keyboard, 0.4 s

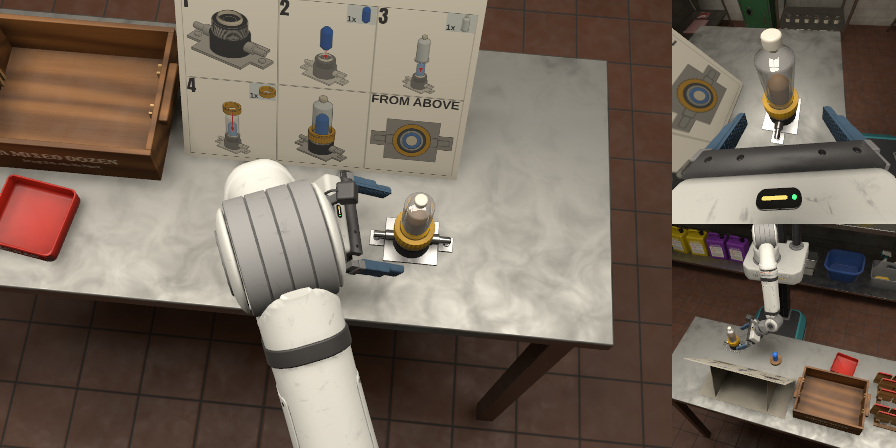R 77 1122 441, 78 62 8, 12 -2 -99, 110. Camera 1192, 0 93 37, 100 0 0

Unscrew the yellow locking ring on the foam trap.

> d34 f18 w7 e7 x38
